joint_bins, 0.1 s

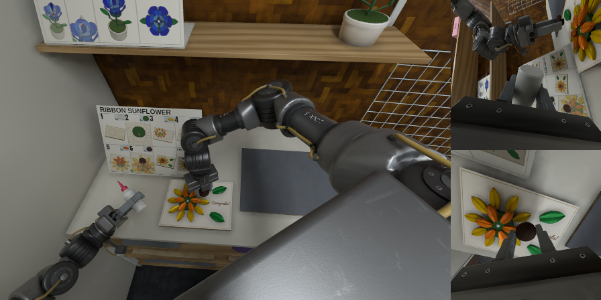R joints 71 18 -104 89 -69 -18 -17, 474 -142 73, 0 0 -100, -5 -100 0, 40. L joints 33 35 -80 81 15 38 -69, 507 65 171, 33 -94 14, 46 3 -89, 36. Torso joints 865. Base. Head -29 51. Camera 117 -37 775, 54 -31 -78, -49 -87 0

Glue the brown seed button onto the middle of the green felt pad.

127 120 129 119 127 129 128 73 132 128 120 128 136 126 93 63 128 128 128 128 128 128
